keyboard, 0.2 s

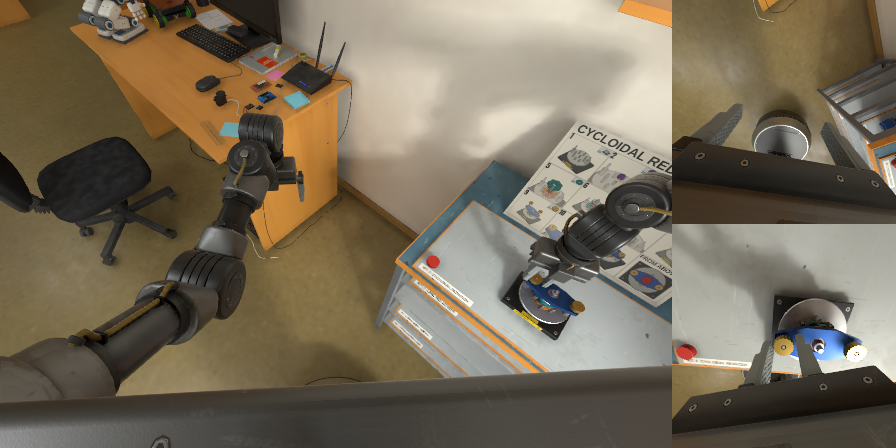R 472 667 290, 0 100 0, 90 0 -43, 31. L -150 620 494, 0 100 0, 100 0 5, 110. Base. Camera 768, 0 83 55, 100 0 0

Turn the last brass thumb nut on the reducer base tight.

R> d1 q24
